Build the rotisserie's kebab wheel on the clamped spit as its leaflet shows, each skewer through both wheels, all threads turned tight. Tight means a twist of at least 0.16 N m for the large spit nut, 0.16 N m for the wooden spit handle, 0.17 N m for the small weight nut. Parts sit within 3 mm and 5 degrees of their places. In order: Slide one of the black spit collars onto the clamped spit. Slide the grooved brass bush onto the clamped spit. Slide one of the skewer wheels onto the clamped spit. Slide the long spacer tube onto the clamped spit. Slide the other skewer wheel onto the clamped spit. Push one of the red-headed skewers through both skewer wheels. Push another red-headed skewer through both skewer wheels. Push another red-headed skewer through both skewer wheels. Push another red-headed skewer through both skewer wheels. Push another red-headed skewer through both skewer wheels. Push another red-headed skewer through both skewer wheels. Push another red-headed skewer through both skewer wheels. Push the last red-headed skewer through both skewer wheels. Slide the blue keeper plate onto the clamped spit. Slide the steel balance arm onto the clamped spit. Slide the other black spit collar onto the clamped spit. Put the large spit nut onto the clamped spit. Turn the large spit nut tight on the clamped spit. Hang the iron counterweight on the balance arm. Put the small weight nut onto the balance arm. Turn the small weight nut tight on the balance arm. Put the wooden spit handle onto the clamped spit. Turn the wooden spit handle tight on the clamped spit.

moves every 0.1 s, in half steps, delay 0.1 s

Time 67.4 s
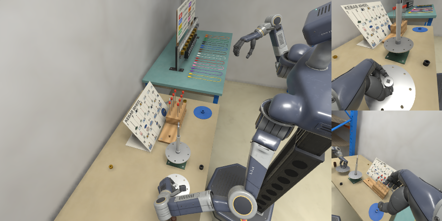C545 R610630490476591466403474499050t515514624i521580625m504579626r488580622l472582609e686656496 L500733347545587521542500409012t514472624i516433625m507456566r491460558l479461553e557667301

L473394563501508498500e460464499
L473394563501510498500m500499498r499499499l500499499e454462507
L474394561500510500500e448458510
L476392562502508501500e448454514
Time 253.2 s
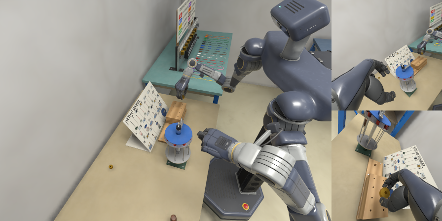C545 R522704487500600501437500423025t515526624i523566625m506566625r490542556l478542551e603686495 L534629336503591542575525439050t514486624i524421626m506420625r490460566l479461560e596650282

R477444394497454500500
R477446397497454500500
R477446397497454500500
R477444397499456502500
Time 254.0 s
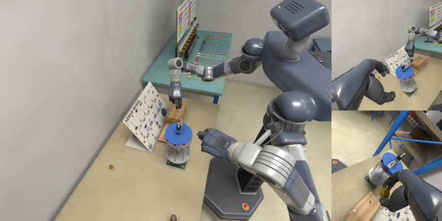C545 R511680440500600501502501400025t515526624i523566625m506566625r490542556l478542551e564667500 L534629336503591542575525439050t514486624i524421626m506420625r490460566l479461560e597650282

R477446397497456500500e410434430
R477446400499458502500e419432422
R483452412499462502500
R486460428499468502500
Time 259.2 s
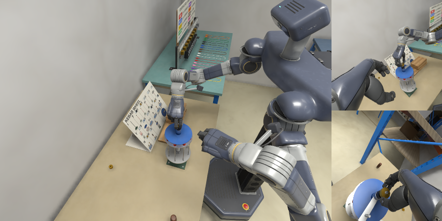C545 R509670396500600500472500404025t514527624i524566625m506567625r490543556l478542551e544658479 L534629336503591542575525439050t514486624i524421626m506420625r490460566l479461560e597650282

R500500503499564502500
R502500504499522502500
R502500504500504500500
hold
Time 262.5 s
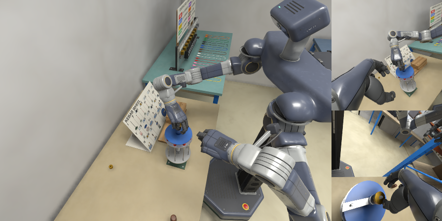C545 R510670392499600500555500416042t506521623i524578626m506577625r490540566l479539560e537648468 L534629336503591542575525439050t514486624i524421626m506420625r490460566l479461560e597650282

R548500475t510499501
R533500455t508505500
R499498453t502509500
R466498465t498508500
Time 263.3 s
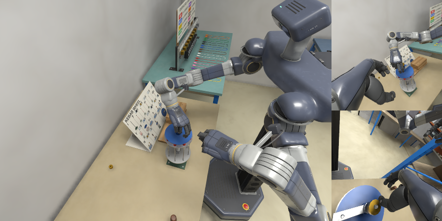C545 R511670387500600500555500416030t515533622i524578626m506577625r490540566l479539560e536648465 L534629335503591542575526439050t514486624i524421626m506420625r490460566l479461560e597650282

R525504543t500477504
R543508519t505472505
R547512492t515473505
R540512476t523484504
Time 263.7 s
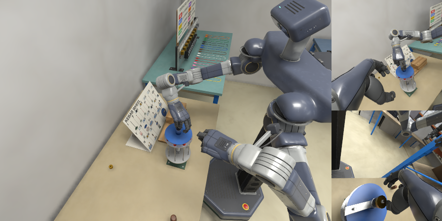C545 R515669391498600499555500417050t494513621i524578626m506577625r490540566l479539560e538650469 L534629336503591542575525439050t514486624i524421626m506420625r490460566l479461560e596650282

R526512477t527498503
R516512487t526509502
Rt525517502
Rt523523501
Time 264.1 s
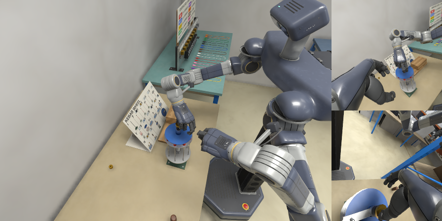C545 R517669388497600501555502416069t507493623i524578626m506577625r490540566l479539560e537650467 L534629336503591542575525439050t514486624i524421626m506420625r490460566l479461560e597650282

Rt512526499
R503498502497502495500t495512499
R499484504495502493500t488503500
R499470504t488498501
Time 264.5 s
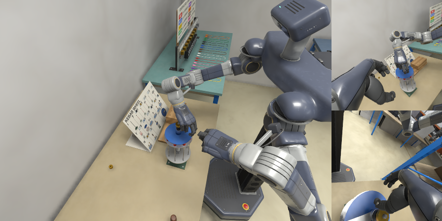C545 R519671387500600501555500416044t528518623i524578626m506577625r490540566l479539560e538651466 L535629336503591542575526439050t514486624i524421626m506420625r490460566l479461560e597650282

R500458503
R504466501
Rt498500500
Rt499500500
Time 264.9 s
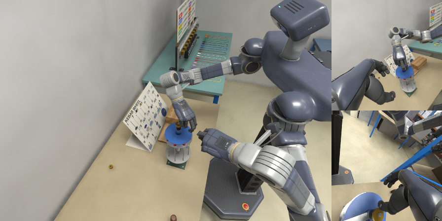C545 R519664387502600499554498416046t516516624i524578626m506577625r490540566l479539560e536648466 L534629336503591542575525439050t514486624i524421626m506420625r490460566l479461560e597650282

hold
Rt500502500i500498499m500498500
R497498508500492500500t500504500i500497500l500500499
R490498513500482500500t500501500i500499500m500499500l500500499
R482500519500470500500i500499500m500499500l500501500
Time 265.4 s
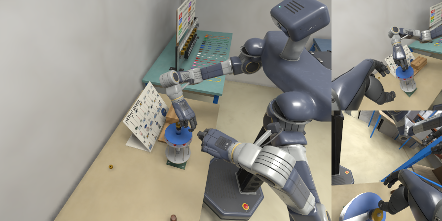C545 R518663388502600499556498417043t515518624i524576625m506576625r490540566l479539560e536647465 L534629336503591542575525439050t514486624i524421626m506420625r490460566l479461560e597650282

R476500524502460501500l500500501e487460482
R473500527500454503500e483442486
R473500527500452503500e486436486
R478510524500462503500t500501500e488452483
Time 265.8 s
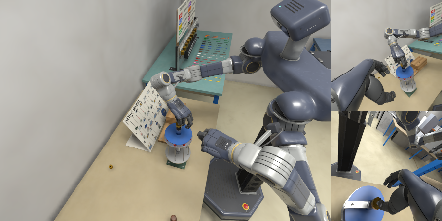C545 R513664392502600500577499436042t515518624i524575625m506575625r490540566l479539560e533639462 L534629336503591542575525439050t514486624i524421626m506420625r490460566l479461560e597650282

R486522517502474501500e494472485
R493528512500486500500e498490493
R498528506e501506498
R502522504e500510497
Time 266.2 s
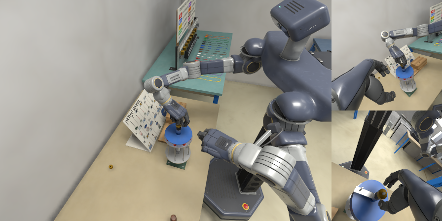C545 R509668396501600500589499455042t515518624i524575625m506575625r490540566l478539560e532633460 L534629336503591542575525439050t514486624i524421626m506420625r490460566l479461560e597650282

Re500502500
hold
hold
Rt500501500i500498500m500498500
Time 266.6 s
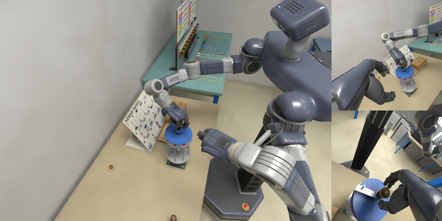C545 R509671396501600500589499455042t515518624i524575625m506575625r490540566l478539560e532634461 L534629336503591542575525439050t514486624i524421626m506420625r490460566l479461560e597650282

Rt500510500i500495500m500490500
Ri500495500m500495500
Rt500504500i500495500m500495500
Rt500499500i500495500m500499500
Rt500502499i500499499m500498499
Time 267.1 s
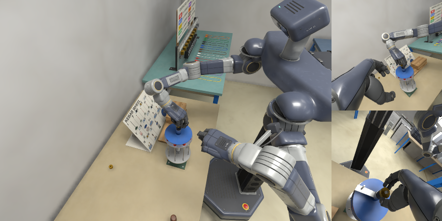C545 R509671396501600500589499454029t515526625i524569625m506569626r490540566l478539560e532634461 L534629336503591542575525439050t514486624i524421626m506420625r490460566l479461560e597650282

Rt501517495i499494498m500492497r500500498l501500498
Rt502527491i499489497m500487495r500500497l501500497
Rt503529490i498488497m500486495
R504498501502532501500i498487496m499485494r500500497l501500497
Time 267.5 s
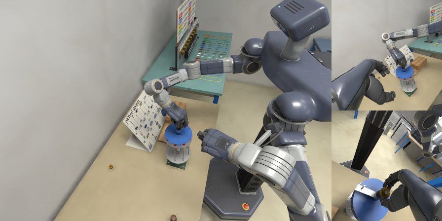C545 R509671396501600500589499454024t516528624i524566625m506568625r490540563l479539557e532634461 L534629336503591542575525439050t514486624i524421626m506420625r490460566l479461560e597650282

R504500501502576501500r500500497
R503500502499602502500l501500498e525540597
R503498502499608502500t502526491i499489497m500488496r500500497l500500498
R503498502498606499500
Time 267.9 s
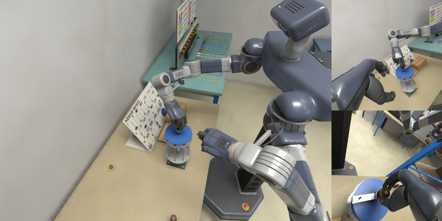C545 R509671396500600501549501413023t515528624i523566625m505567625r490540561l479539555e535639474 L534629336503591542575525439050t514486624i524421626m506420625r490460566l479461560e597650282

R502500501498604499500r500501497l500500498e532516569
R502500501500602500500t503522492i498490497m500488495l500501498
R503498502499598502500t502520494i498491498m500490496e518506532
R502498501499594502500t502518495i498493498m500491497r499501499l500501499
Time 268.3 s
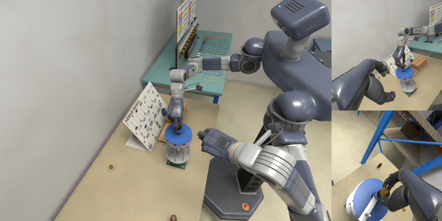C545 R509671396500600500465500406023t515528624i524566625m506567625r490541557l479540552e543644490 L534629336503591542575525439050t514486624i524421626m506420625r490460566l479461560e597650282

R502500501500594500500t502517495l500501499
R502500501500596500500t502516495m500491497r500501499
R500500503500600500500r500501499l500501499
R500500503500606500500t502517495r500502499e465478429
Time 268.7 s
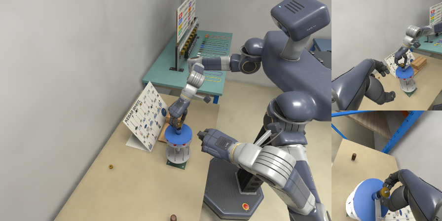C545 R509671396500600500412500453024t515528624i524567625m506567625r490542556l478541551e539642485 L534629336503591542575525439050t514486624i524421626m506420625r490460566l479461560e597650282

R500500503500610500500t502520494i498491498m500490496
R500498503500602500500t502521493i498490497m500489496e472482404
R500498503500562500500t502522493
R502498504502522501500e493488479
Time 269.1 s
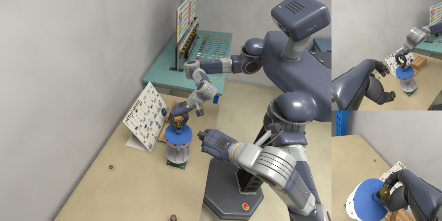C545 R509671396500600499401500516024t515528624i523566625m506567625r490543556l478542551e534639470 L534629336503591542575525439050t514486624i524421626m506420625r490460566l479461560e597650282

Rt502522493
hold
Rt501516495i499493498m500492497
R502498504500496500500t500506498i500498499m500497499
R502498504500486500500t500499500i500501500m500501500
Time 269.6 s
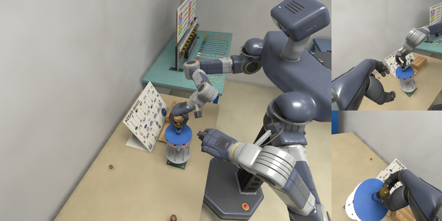C545 R509671396499600500402499521024t516528624i523566625m506567625r490543556l478542551e533637467 L534629336503591542575525439050t514486624i524421626m506420625r490460566l479461560e596650282

R500498503498450499500t500498500i500502500m500502500
R500500503500414497500t499497500i500503500m500504500e521504586
R502500504500396500500t499497500i500504500m500504500
R503500502499392502500t499496500m500504500r500498504l500499504e534508586
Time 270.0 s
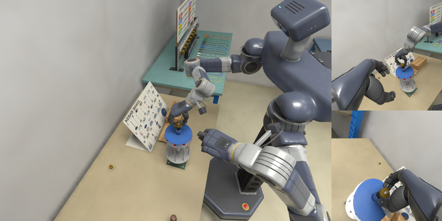C545 R509671396500600500401500486030t516524624i524569625m505569625r490543556l478542551e536638477 L534629336503591542575526439050t514486624i524421626m506420625r490460566l479461560e597650282

R503498500497398500500i500502501m501502500r500499503l500499503e529498569
R502496501497404500500i500501501r500498507l501498506
R502496501497408500500r500500504l501500503
R502498501497410500500i500501500r500500504l500500503
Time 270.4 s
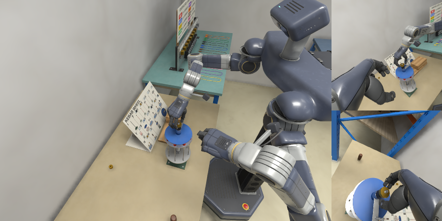C545 R509671396500600501439501421037t515521624i524572625m506573625r490541560l478540555e542638491 L534629336503591542575525439050t514486624i524421626m506420625r490460566l479461560e597650282

R500498500498410499500r500500502l500500502
R502498501498404499500r500500502
R502498501497396500500
R502498501499390502500r500499501l501500501e466474424
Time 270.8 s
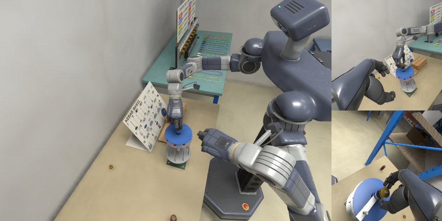C545 R509671396501600501504501400038t515520624i524573625m506572625r490541564l478540558e540641487 L534629336503591542575525439050t514486624i524421626m506420625r490460566l479461560e597650282

R503498500500390500500r500499501e465452413
R503498500500426500500
R502498501499472502500
hold
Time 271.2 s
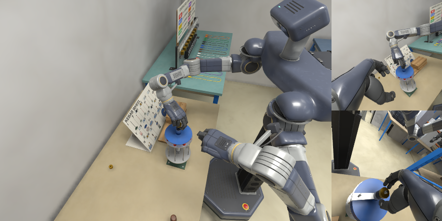C545 R509671396501600500569499428038t515520624i524573625m506572625r490540566l479540559e534635471 L534629336503591542575525439050t514486624i524421626m506420625r490460566l479461560e597650282

R502498507500500500500
hold
Rt500502500i500497500m500498500
Rt500505500i500495500m500495500
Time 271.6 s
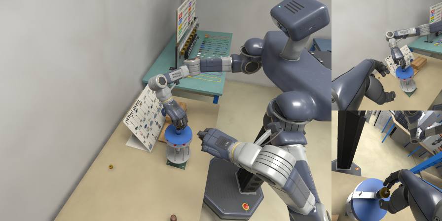C545 R509671396501600500571499430038t515520624i524573625m506572625r490540566l479540559e533635470 L534629336503591542575525439050t514486624i524421626m506420625r490460566l479461560e597650282

R502500501i500495500
Rt500504500i500495500m500495500
Rt500504500i500499500
Rt500502499i500497499m500498499
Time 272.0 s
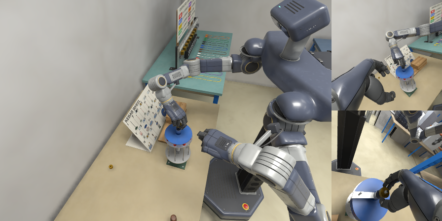C545 R509671396501600500571499430028t515525624i524568626m506568625r490540566l479540559e533635470 L534629336503591542575525439050t514486624i524421626m506420625r490460566l479461560e597650282

Rt501517495i499490497m499492496r500500498l500500499
Rt503530489i498483495m499485494r500500497l500500497
R503498502500504500500t504534486i497481494m499483493
R503498502502538501500i497481494m500483493r500500497l501500498
R502500504502582501500t504531487i497482494r500500497l501501498e524520576
